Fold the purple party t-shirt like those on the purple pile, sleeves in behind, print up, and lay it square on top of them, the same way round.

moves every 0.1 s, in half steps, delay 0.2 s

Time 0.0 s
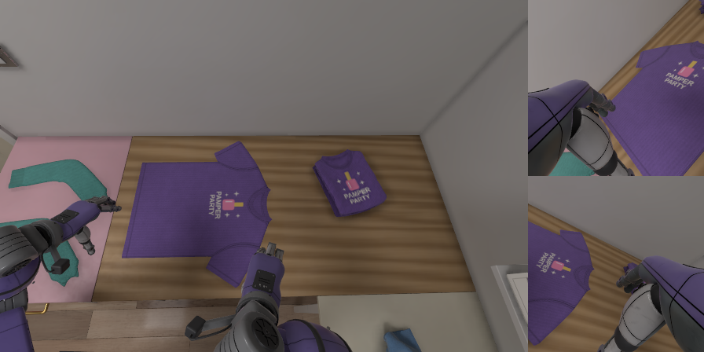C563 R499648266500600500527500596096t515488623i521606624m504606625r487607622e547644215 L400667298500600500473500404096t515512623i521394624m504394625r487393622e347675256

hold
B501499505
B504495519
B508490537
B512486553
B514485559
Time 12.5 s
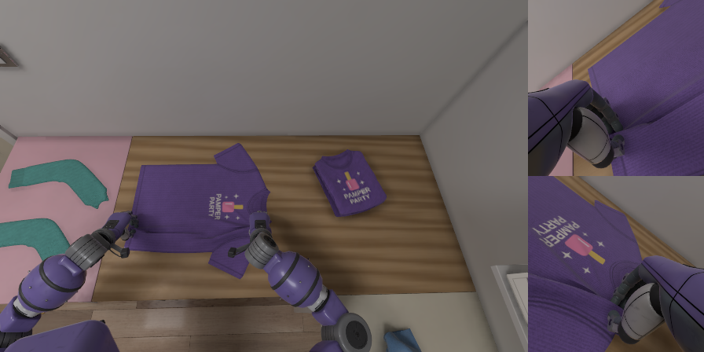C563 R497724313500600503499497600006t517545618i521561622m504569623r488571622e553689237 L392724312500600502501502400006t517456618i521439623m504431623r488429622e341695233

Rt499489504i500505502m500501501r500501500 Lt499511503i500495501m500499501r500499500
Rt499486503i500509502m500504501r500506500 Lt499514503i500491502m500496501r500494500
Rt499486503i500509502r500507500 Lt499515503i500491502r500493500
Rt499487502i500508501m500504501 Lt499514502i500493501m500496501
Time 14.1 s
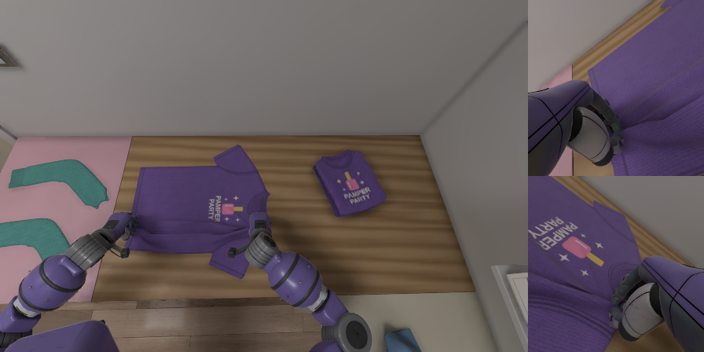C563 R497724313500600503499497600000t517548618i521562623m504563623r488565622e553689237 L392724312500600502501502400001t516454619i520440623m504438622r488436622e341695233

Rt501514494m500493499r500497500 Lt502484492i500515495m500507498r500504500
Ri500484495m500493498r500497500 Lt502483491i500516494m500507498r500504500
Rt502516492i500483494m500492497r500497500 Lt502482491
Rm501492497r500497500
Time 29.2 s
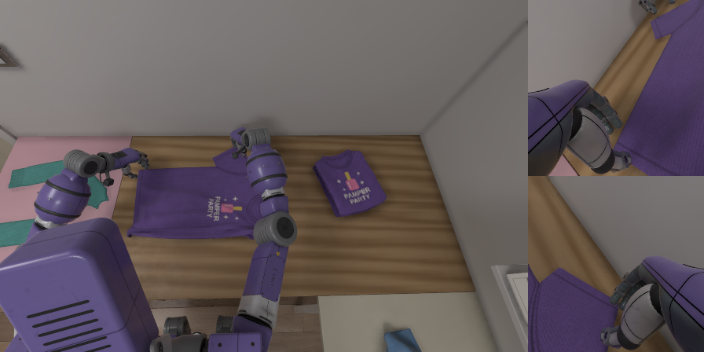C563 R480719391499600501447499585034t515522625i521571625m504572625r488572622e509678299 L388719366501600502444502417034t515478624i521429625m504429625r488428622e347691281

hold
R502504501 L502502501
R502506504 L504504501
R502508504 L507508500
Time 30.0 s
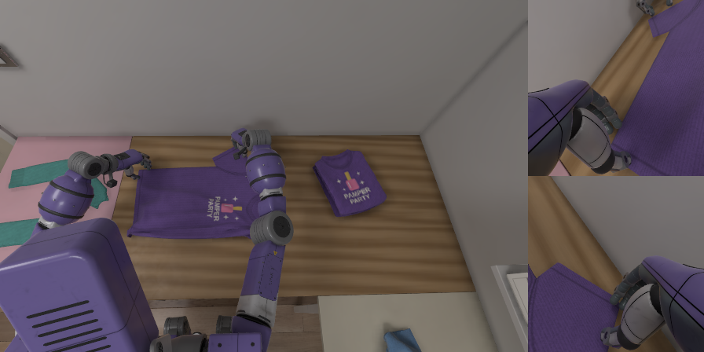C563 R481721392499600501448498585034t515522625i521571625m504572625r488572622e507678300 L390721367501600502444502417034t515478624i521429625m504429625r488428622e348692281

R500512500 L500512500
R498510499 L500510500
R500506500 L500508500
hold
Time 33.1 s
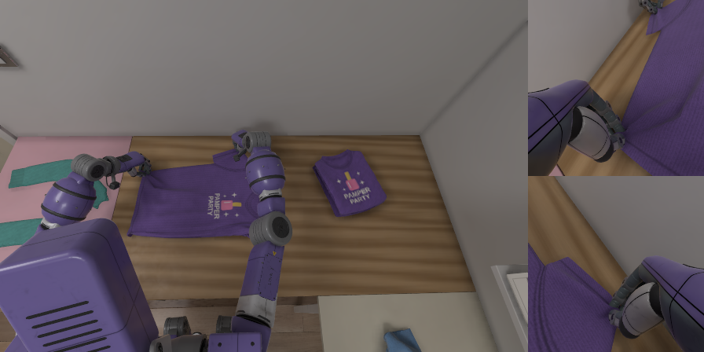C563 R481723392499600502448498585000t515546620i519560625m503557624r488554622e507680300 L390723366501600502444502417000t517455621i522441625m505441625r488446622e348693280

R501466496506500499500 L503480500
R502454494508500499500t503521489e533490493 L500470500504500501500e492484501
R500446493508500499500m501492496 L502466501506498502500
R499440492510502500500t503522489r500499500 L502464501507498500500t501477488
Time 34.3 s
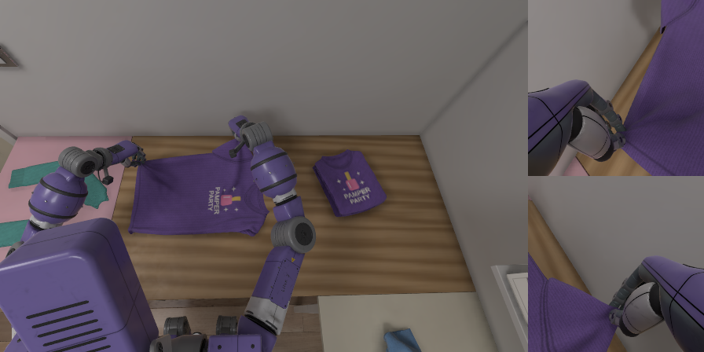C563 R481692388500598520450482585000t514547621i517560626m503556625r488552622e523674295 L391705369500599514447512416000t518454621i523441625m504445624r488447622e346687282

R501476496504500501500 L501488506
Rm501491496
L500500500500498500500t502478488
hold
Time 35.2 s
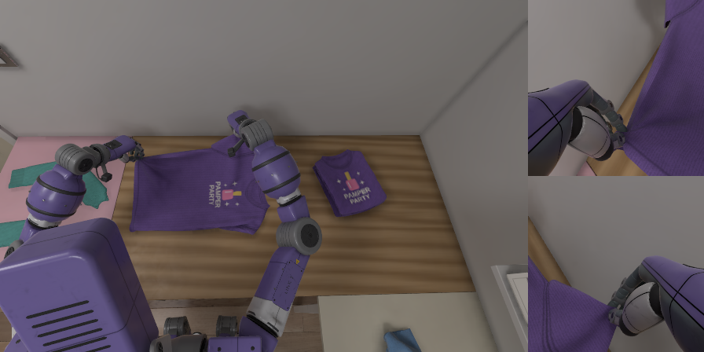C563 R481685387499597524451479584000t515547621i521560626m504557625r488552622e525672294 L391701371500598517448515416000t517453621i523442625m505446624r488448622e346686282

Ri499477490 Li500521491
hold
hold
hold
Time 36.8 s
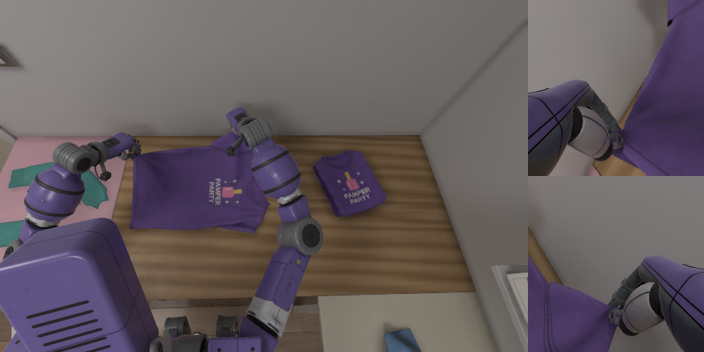C563 R481679386499596529452474584000t515547621i520560626m504557625r488552622e526670294 L391696372500597523449519416000t516453621i517441625m504446624r488448622e346685283

R501434496514504501500 L497448513517494498500
R501432496516504502500 L499444514518494499500
R499430494516502502500 L499440514518494499500
R499430494516502502500e505476496 L500438513520494497500
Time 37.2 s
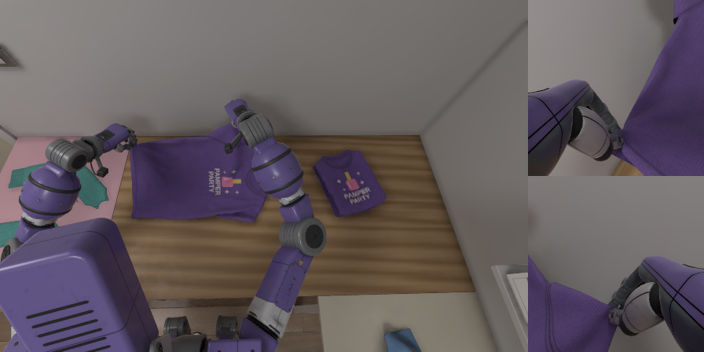C563 R481665386500592539454466582000t515547621i520560626m504557625r488552622e527666293 L391685376500594534453530417000t516453621i517441625m504446624r488448622e347682284

R499428494519504502500e508474496 L500438510520494497500e496482502
R500430493520506503500 L500440510520496497500
R500432493521506506500 L499440512520496497500
R501434496519506505500 L500444510520496497500
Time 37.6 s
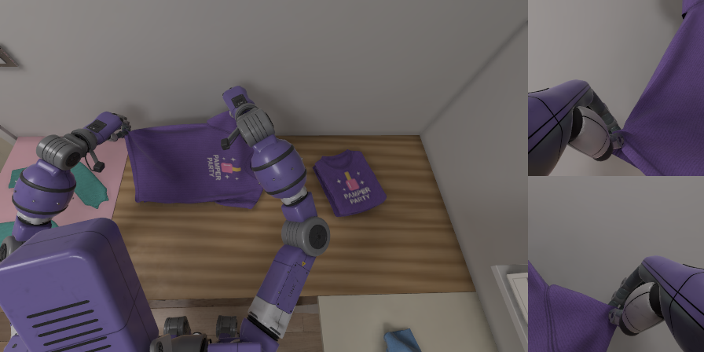C563 R481650385499586551456454577000t515547621i520560626m504557625r488552622e528661293 L391671379500588547457542420000t516453621i517441625m504446624r488448622e346679285

R501440496518506503500 L500446507518496499500
R499444494518504503500 L501448506517496498500
R501450496516504505500 L501454506515496497500
R500456497515504504500 L499460504514496498500
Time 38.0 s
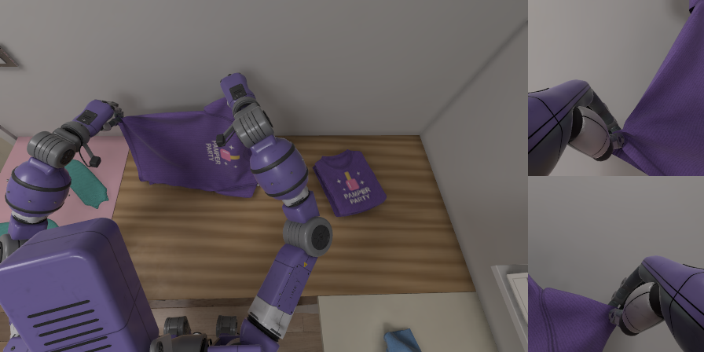C563 R481635384499578562461442572000t515548621i520560626m504557625r488552622e528658292 L391659381500581559460554426000t516453621i517441625m504446624r488448622e347676286

R498464499512504501500 L499466504511498499500
R500472497509502502500 L500472503508498499500
R501484498
L500496500
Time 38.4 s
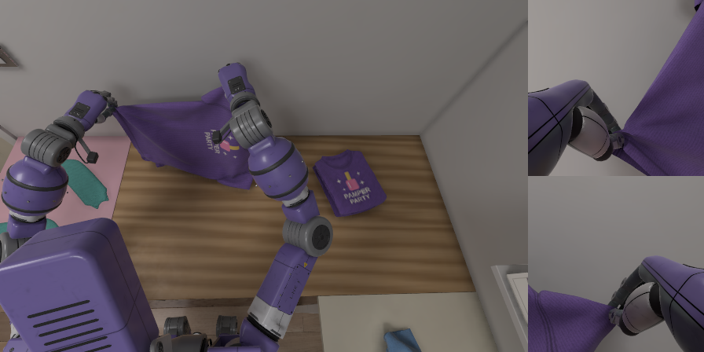C563 R481626384499572570465435567000t515548621i520560626m504557625r488552622e528656292 L391650383500575566463561430000t516453621i517441625m504446624r488448622e348675287

hold
hold
hold
hold
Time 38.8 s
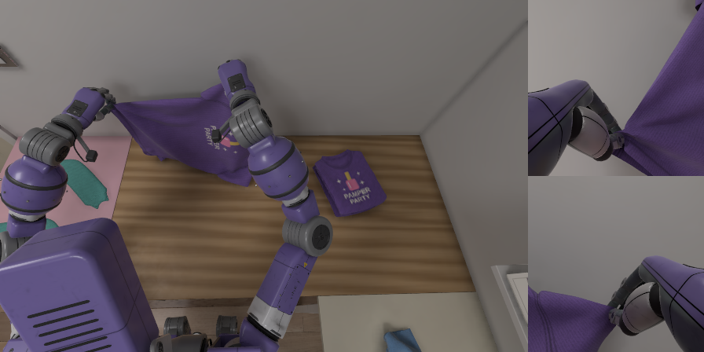C563 R481625384499571571465434566000t515548621i520560626m504557625r488552622e528656292 L391649383499574567463562431000t516453621i517441625m504446624r488448622e348675287

hold
hold
hold
hold
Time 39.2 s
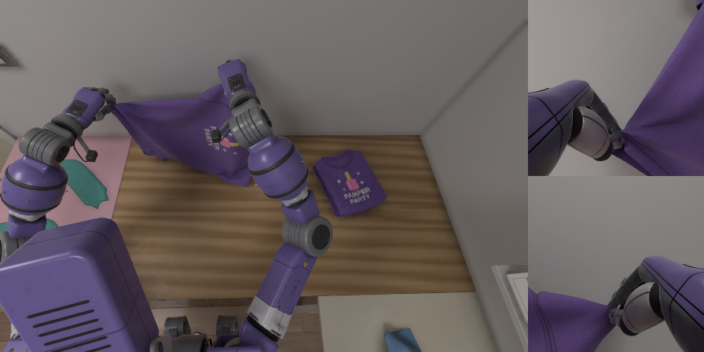C563 R481625384499571571465434566000t515548621i520560626m504557625r488552622e528656292 L391649383499574567463562431000t516453621i517441625m504446624r488448622e348675287

hold
hold
hold
hold
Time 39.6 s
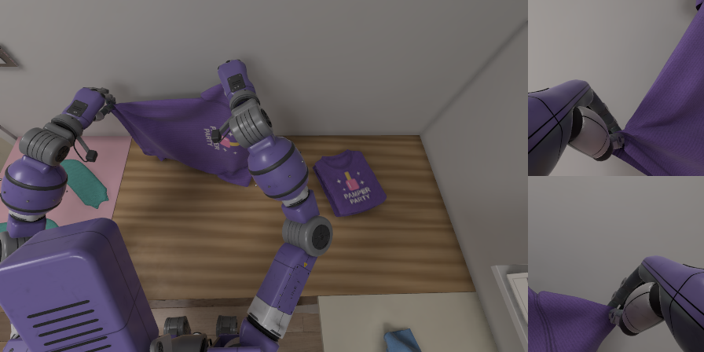C563 R481625384499571571465434566000t515548621i520560626m504557625r488552622e528656292 L391649383499574567463562431000t516453621i517441625m504446624r488448622e348675287

hold
hold
hold
hold
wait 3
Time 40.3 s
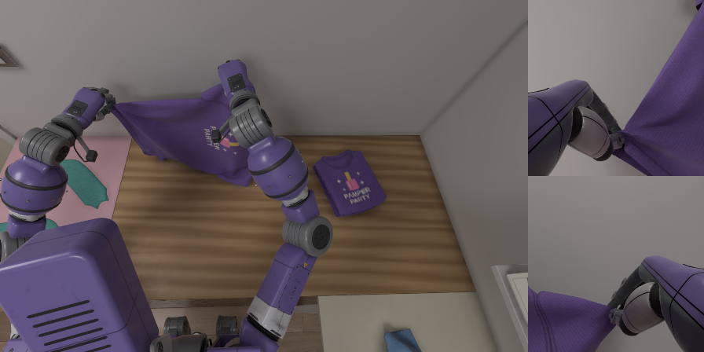C563 R481625384499571571465434566000t515548621i520560626m504557625r488552622e528656292 L391649383499574567463562431000t516453621i517441625m504446624r488448622e348675287

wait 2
R499490502502502501500 L500490503501500498500
R499480504504502501500 L499480504504500498500
R500472507506502502500 L501472506506498499500
R501466508506502502500 L500464507506498499500
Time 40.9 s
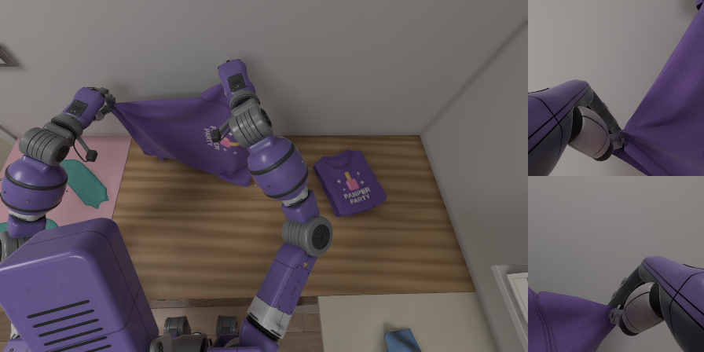C563 R481623384499570571466433566000t515548621i520560626m504557625r488552622e527655293 L391648383500574567464563431000t516453621i517441625m504446624r488448622e349674287

R501458508508502503500 L500458510505498496500
R500456510509502502500e487476500 L500456510507496498500
R501454511509502502500e487470500 L499452512508496496500
R501448511510502503500 L499448512508496496500
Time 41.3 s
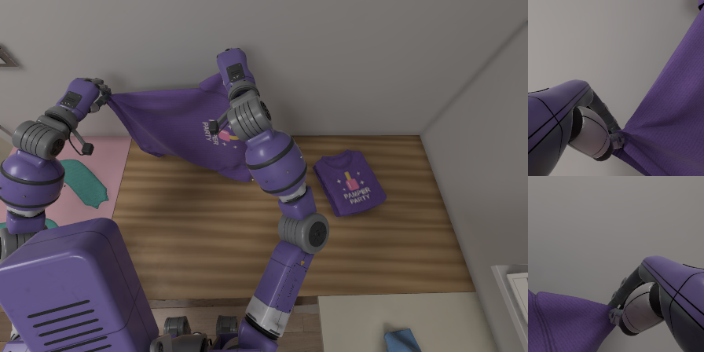C563 R481616386499567575468429563000t515548621i520560626m504557625r488551622e524651294 L391640385500571570466566433000t516453621i517441625m504446624r488448622e352670289

R500450513510502503500 L499448512508498496500
R500450513510502503500 L499448512510498497500
R500452510508504503500 L499452512508496499500
R500454510508504503500 L499454512507496498500
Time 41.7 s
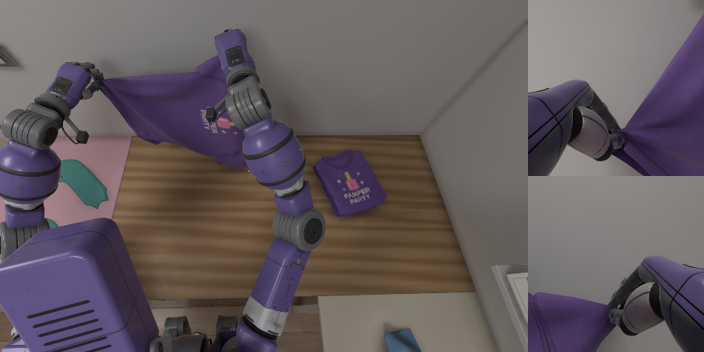C563 R481605389499561579470425558000t515548621i520560626m504557625r488551622e520645294 L391628388500567574469571436000t516453621i517441625m504446624r488448622e355664292

R500458510509502502500 L500456510507498498500
R501462508509502502500 L500462507507498498500
R502470507506502502500 L501470506505498496500
R501476506506502502500 L499476504504498498500
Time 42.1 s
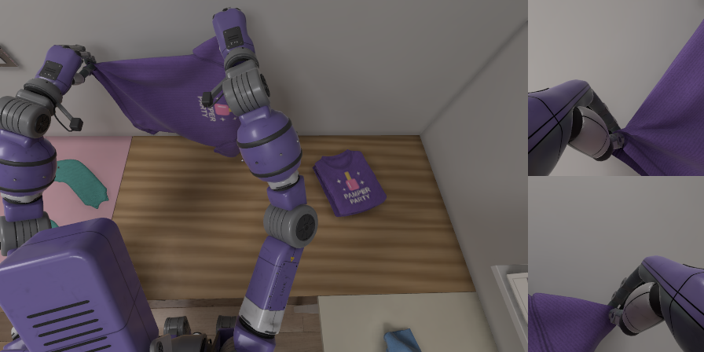C563 R481595391499557582472421554000t515548621i520560626m504557625r488551622e514640294 L390618390499563577472574439000t516453621i517441625m504446624r488448622e359659293

L499486504
R500496500
L500500500
hold
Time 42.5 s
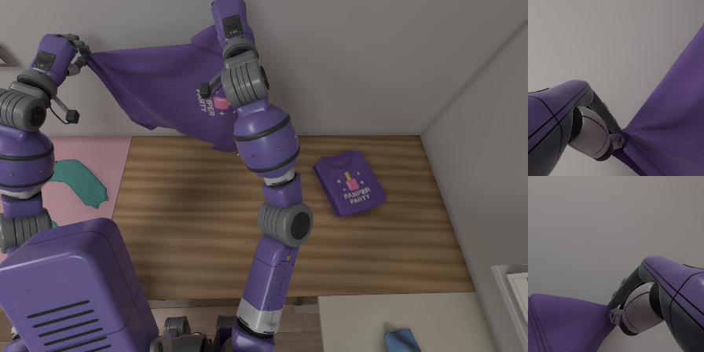C563 R481591392499554584474419552000t515548621i520560626m504557625r488551622e513638294 L390614391499562579473576441000t516453621i517441625m504446624r488448622e360657294

hold
hold
hold
hold
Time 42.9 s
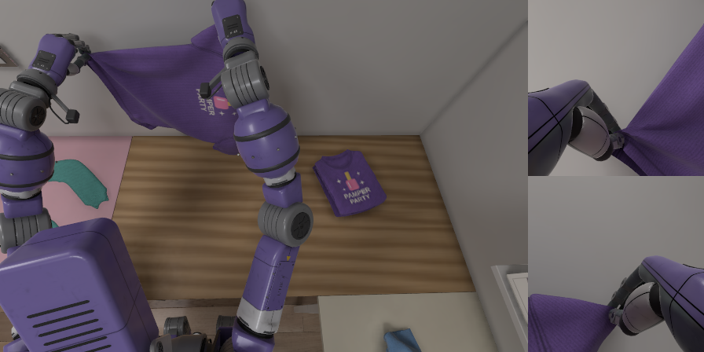C563 R481591392499554584474419552000t515548621i520560626m504557625r488551622e513638294 L390614391499561579473576441000t516453621i517441625m504446624r488448622e360657294

hold
R500502493497500500500 L499504492498500499500e489500494
R499506484494500501500 L501508483496500499500
R500510477493500500500 L501510476494500501500
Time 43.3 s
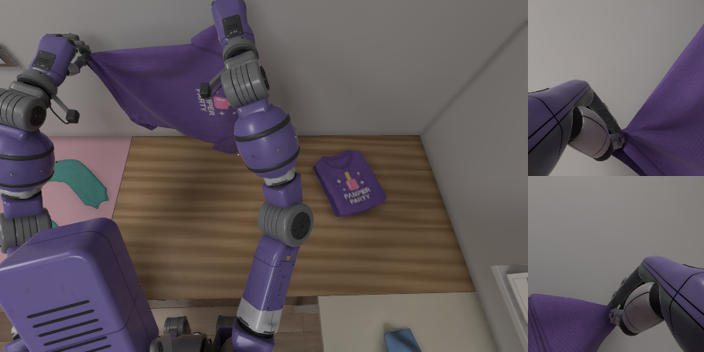C563 R481591392499554584474419552000t515548621i520560626m504557625r488551622e513638294 L390614391499562579473576441000t516453621i517441625m504446624r488448622e360657293

R501514473493500500500 L501516473494500501500
R500516470490498500500 L500518470493500500500
R500516470487498500500 L500518467492500501500
R500518467488500499500 L501520463490502500500
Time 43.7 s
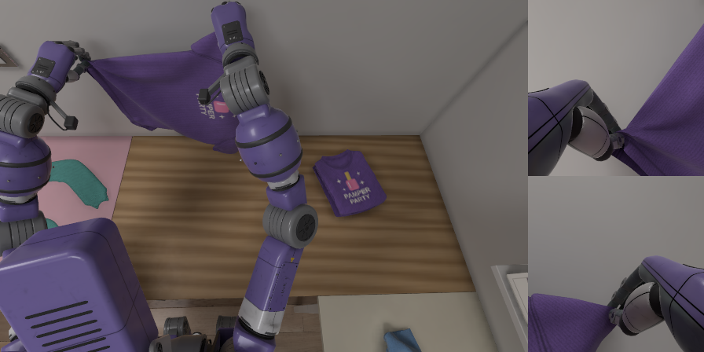C563 R481593387500559581474422556000t515548621i520560626m504557625r488551622e517640293 L390617386499564576473574438000t516453621i517441625m504447624r488448622e356659292

R501522466488500499500 L500524464490502500500
R501528463487498497500 L500528464489502501500
R502530464487496497500 L501530466488504503500
R501532463485494496500 L502534464485504503500
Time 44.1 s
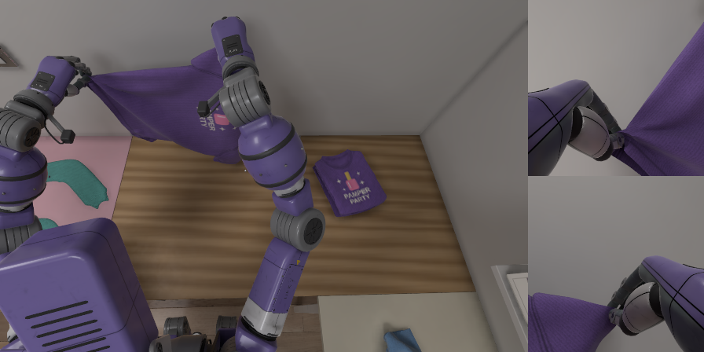C563 R481598379499565576473427563000t515548621i520560626m504557625r488551622e522642292 L390622378499569572472569433000t516453621i517441625m504446624r488448622e351662289

R501534463485494496500 L501534463485504503500
R501538463485496496500 L501538463485506503500
R501542463484496495500e524506488 L501542463485506503500
R499544462484494495500 L501542463485504503500e476508482
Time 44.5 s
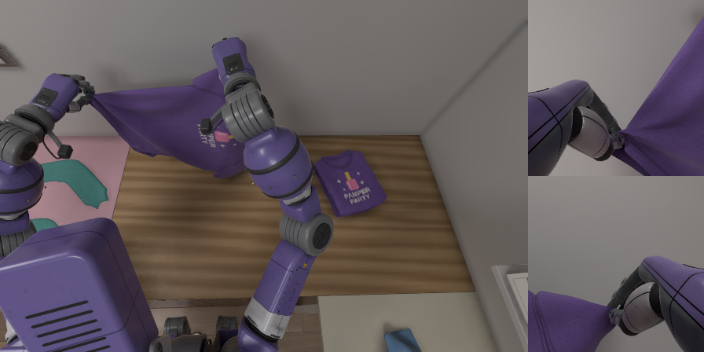C563 R482606371499573569468435569000t515548621i520560626m504557625r488551622e527645291 L391630369500576564469561427000t516453621i517441625m504446624r488448622e347665286

R500542460484494495500 L499542462485504503500e478506483
R502544458484496495500 L500542460483506502500
R500544460485496496500 L500544460483506502500
R502544458484496498500 L502544458483504502500
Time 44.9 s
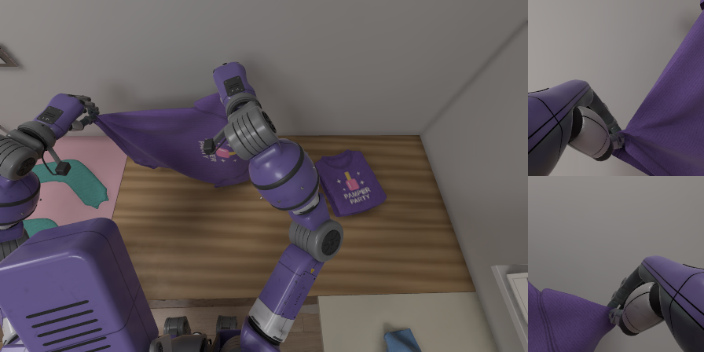C563 R482616362499580560464444574000t515548621i520560626m504557625r488551622e532648288 L391640361499583556465552422000t516453621i517441625m504446624r488448622e343668283

R502544458484496498500 L502544458484504501500
R500544457484496498500 L500544460484504501500
R499544459484496498500 L500544460484504501500
R500542460484496498500 L500544460486502502500
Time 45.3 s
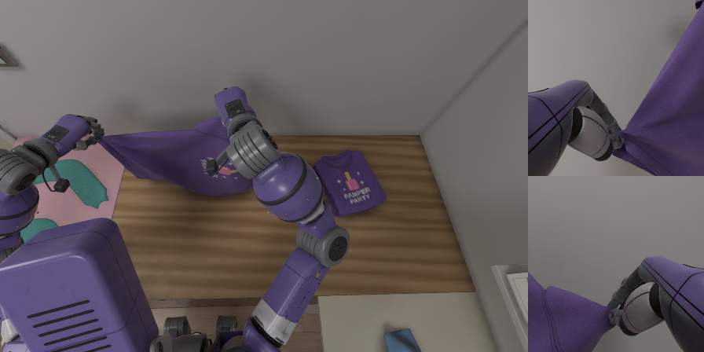C563 R482626353499586551461453579000t515548621i520560626m504557625r488551622e537651285 L391650351500589546461542418000t516453621i517441625m504446624r488448622e338671279

R502542461484496498500 L500542460486504502500
R502542461486496499500 L500542460484504501500
R501542463486496499500 L501540463486504502500
R500540464487496497500 L501540466486502502500
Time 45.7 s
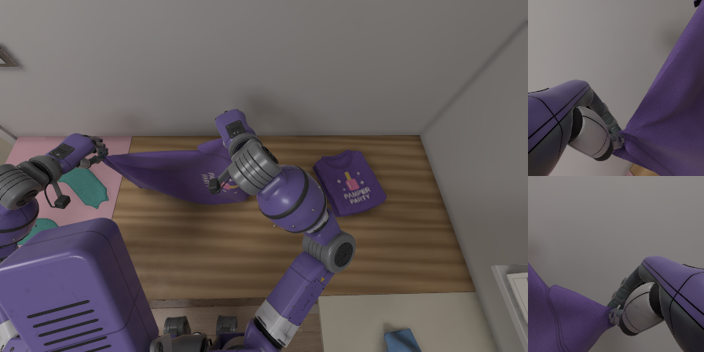C563 R482635343499591541458462582000t515548621i520560626m504557625r488551622e541655283 L391659342500593536459533415000t516453621i517441625m504446624r488448622e335674275

R501538466487498497500 L500538467487502500500
R502536468488498499500e517508485 L500536467487504500500
R500534470488496499500 L500534470489504501500
R501532473488496499500 L501532473490502500500
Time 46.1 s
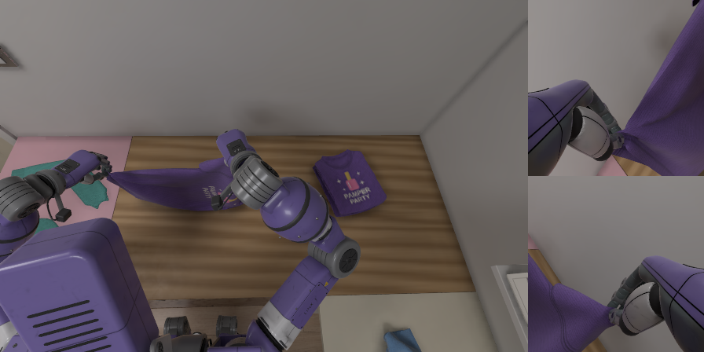C563 R482644335499595533455471584000t515548621i520560626m504557625r488551622e544658280 L391668334500596527457525413000t516453621i517441625m504446624r488448622e332677270

R501530476490498500500 L501530476490502500500
R500526477490498500500 L500526477492502501500
R501522478491498498500 L500522480492502501500
R500520480493498500500 L501520483493502500500
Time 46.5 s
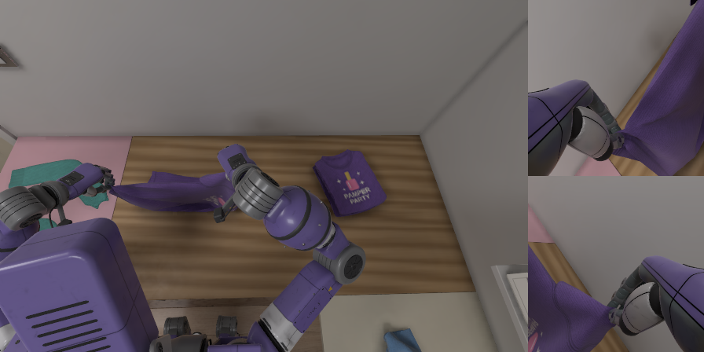C563 R482651329499597526453477585000t515548621i520560626m504557625r488551622e547660278 L391675328500598520455518413000t516453621i517441625m504446624r488448622e329679266

R500516487496498499500 L501516486494502501500
R500510493 L499510492
R500504497498500499500
hold
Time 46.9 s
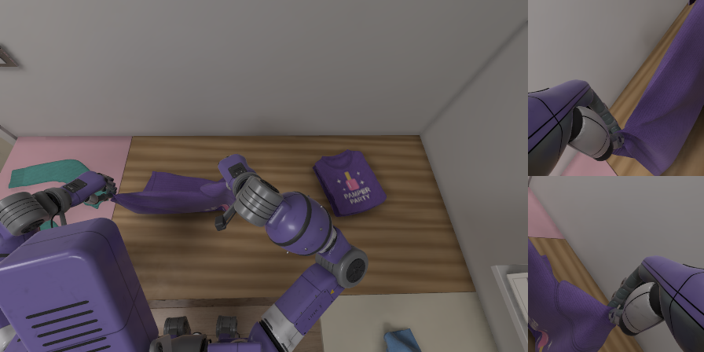C563 R482655326500598522452481586000t515548621i520560626m504557625r488551622e548662276 L391679324500599516454514412000t516453621i517441625m504446624r488448622e328679265

R500498500
hold
hold
hold
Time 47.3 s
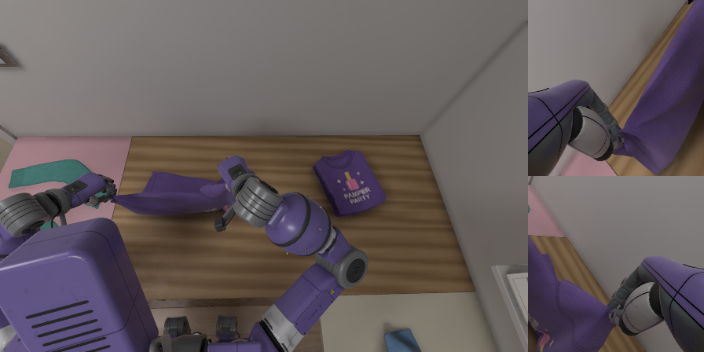C563 R482655325500598521452482586000t515548621i520560626m504557625r488551622e548661277 L391679324500599516454514412000t516453621i517441625m504446624r488448622e328679264

hold
hold
hold
hold
